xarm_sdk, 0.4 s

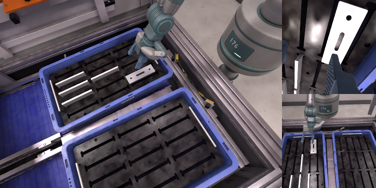R 650 -128 889, 35 -9 -93, -2 99 -10, 66. Camera 794 254 1460, -14 -38 -91, -90 44 -4
arm.set_servo_cartesian([650.0, -128.1, 889.3, -173.9, 20.6, -176.7])
arm.set_gripper_position(619)

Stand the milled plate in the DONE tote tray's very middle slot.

arm.set_servo_cartesian([600.2, -95.0, 886.3, -183.4, 11.2, -178.4])
